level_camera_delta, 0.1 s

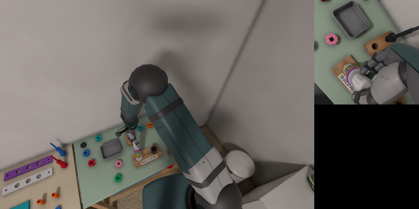R -122 817 374, 35 80 -49, -47 60 65, 33, tips 15 23 124, 24 70 125, 6 72 125. Base. Camera 1055, 0 78 63, 100 0 0

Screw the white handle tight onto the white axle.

R501500501500559500485t502509498i499497499m500495499 B500500500
